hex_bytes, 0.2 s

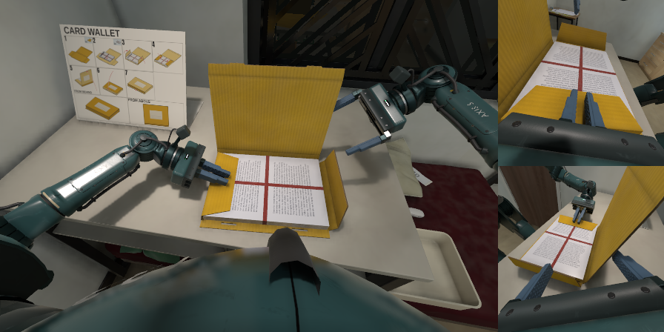R 223 339 409, -85 51 -11, -29 -29 91, 110. L -66 446 344, 90 41 -14, -16 2 -99, 15. Base. Head 9 49. Camera 485, 0 76 65, 100 0 0

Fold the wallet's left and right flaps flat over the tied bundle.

82572F7F9873825657000800800800800800800DD1800800800800800
